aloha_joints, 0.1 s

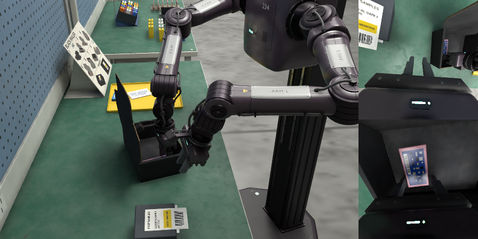R joints 79 -7 -116 57 -63 4 -24, 495 51 21, 0 0 -100, 1 -100 0, 67. L joints 55 66 -64 102 -64 -4 -63, 506 251 141, 23 -34 -91, -8 -94 33, 22. Torso joints 795. Base. Camera 792 1043 806, -28 -81 -52, -94 34 -1
[0.956, 1.144, -1.112, 1.777, -1.119, -0.078, -1.106, 0.20, 1.379, -0.114, -2.017, 0.989, -1.108, 0.063, -0.415, 0.61, 0.795, 0.000, 0.000, 0.000]

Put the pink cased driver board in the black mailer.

[0.956, 1.144, -1.112, 1.777, -1.119, -0.079, -1.106, 0.20, 1.417, -0.090, -1.990, 1.041, -1.139, 0.064, -0.397, 0.61, 0.795, 0.000, 0.000, 0.000]
